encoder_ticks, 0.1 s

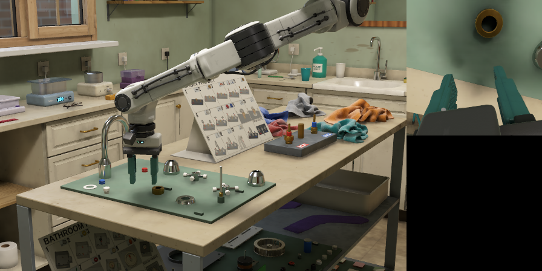R joints -63 78 112 66 -88 -65 74, 818 251 67, 0 0 -100, -98 -19 0, 47. Torso joints 582. Base. Camera 250 1630 529, 27 -94 -23, -96 -28 0
1328,2934,3321,2796,1052,1308,2890,47,582,0,0,2048

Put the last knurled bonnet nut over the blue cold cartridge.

1328,2934,3321,2794,1052,1308,2890,47,581,-13,-34,2047
